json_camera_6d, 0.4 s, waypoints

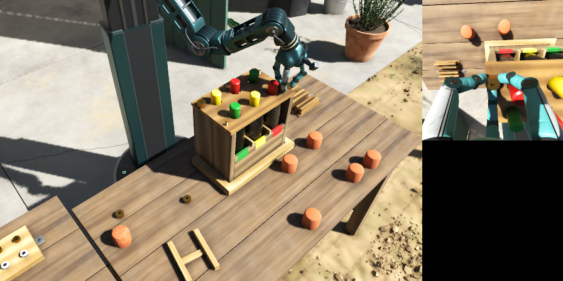R 252 -190 1222, 0 70 72, -99 11 -11, 23, tips 0 -20 151, 17 10 151, -16 9 152. Base. Camera 1037, 0 -70 -72
{"arm": {"position": [0.252, -0.190, 1.222], "rotation": [0.160, 0.708, -0.688, -0.987, 0.113, -0.113], "gripper": 0.023, "thumb": [0.000, -0.020, 0.151], "index": [0.017, 0.010, 0.151], "middle": [-0.016, 0.009, 0.152]}, "base": [0.000, 0.000, 0.000]}

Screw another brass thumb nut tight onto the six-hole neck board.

{"arm": {"position": [0.253, -0.190, 1.222], "rotation": [0.323, 0.679, -0.659, -0.946, 0.236, -0.221], "gripper": 0.024, "thumb": [0.000, -0.021, 0.151], "index": [0.018, 0.010, 0.151], "middle": [-0.017, 0.009, 0.152]}, "base": [0.000, 0.000, 0.000]}
